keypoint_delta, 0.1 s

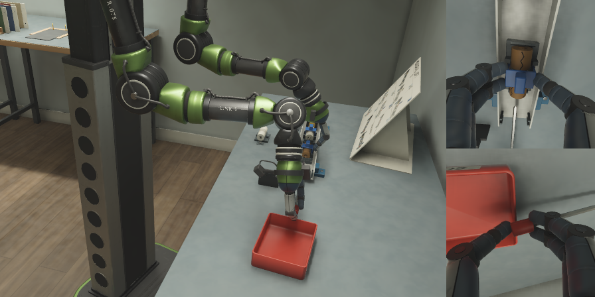R 204 607 838, 24 96 12, 26 -18 95, 20, tips 0 -19 145, 12 18 146, -12 18 146. L 298 611 1189, 0 100 0, 97 0 -25, 30, tips 0 23 145, 12 -24 146, -12 -24 146. Base. Camera 671, 2 47 88, 100 -5 0

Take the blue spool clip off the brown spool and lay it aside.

R491489470503498515496503487t500515495i500487496m500487496 L497474501487500503516500495t500478491i500519494m500519494 B500500500
